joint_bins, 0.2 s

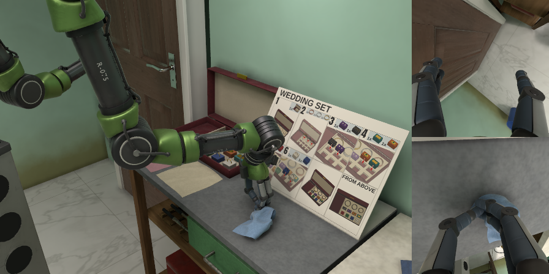R joints 40 4 83 24 -95 72, 397 -467 815, -10 -23 -97, -35 -90 25, 0, tips 0 -2 142, 12 -1 145, -12 0 145. L joints 0 14 85 0 -110 0, 596 221 905, 48 0 -88, -88 0 -48, 126, tips 0 75 145, 12 -74 147, -12 -74 147. Torso joints 734. Camera -424 -798 1514, 75 46 -47, 51 -86 -4

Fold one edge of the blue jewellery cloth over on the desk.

126 133 122 128 130 129 1 128 128 128 128 128 128 128 128 128 128 128 128 128 128 128 255 128 128 128 128 128 128 128 128 128 128
